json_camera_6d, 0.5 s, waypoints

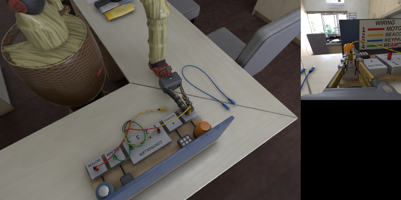R 157 34 807, 45 76 -47, -89 41 -18, 11. Base. Camera 814, -5 -49 -87
{"arm": {"position": [0.157, 0.034, 0.807], "rotation": [-0.050, -0.498, -0.866, -0.894, 0.409, -0.184], "gripper": 0.011}, "base": [0.000, 0.000, 0.000]}

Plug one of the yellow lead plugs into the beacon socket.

{"arm": {"position": [0.156, 0.040, 0.817], "rotation": [-0.049, -0.496, -0.867, -0.893, 0.410, -0.184], "gripper": 0.000}, "base": [0.000, 0.000, 0.000]}
